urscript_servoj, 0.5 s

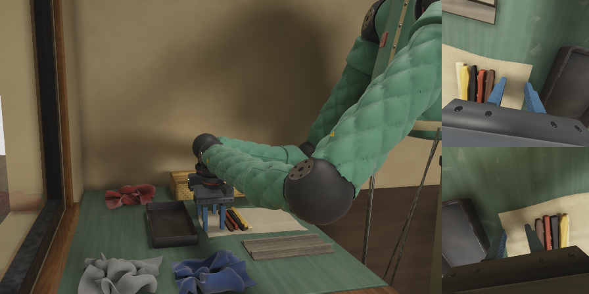R joints 18 23 -36 104 30 -104 -64, 655 -139 19, 0 0 -100, -97 -24 0, 39. L joints 45 27 -77 102 49 -89 -6, 628 -7 18, 0 0 -100, 97 24 0, 38. Torso joints 824. Base. Camera 600 1159 467, 1 -98 -18, -100 -1 1
servoj([0.3173, 0.4089, -0.6263, 1.8147, 0.5210, -1.8106, -1.1208]) # right
rq_move(164) # right
servoj([0.7782, 0.4678, -1.3379, 1.7759, 0.8522, -1.5471, -0.1009]) # left
rq_move(166) # left
set_torso([0.824])
set_base([0.000, 0.000, 0.0000])

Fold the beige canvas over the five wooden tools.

servoj([0.3172, 0.4066, -0.6301, 1.8021, 0.5194, -1.8016, -1.1232]) # right
rq_move(171) # right
servoj([0.7724, 0.4665, -1.3409, 1.7638, 0.8464, -1.5363, -0.1068]) # left
rq_move(173) # left
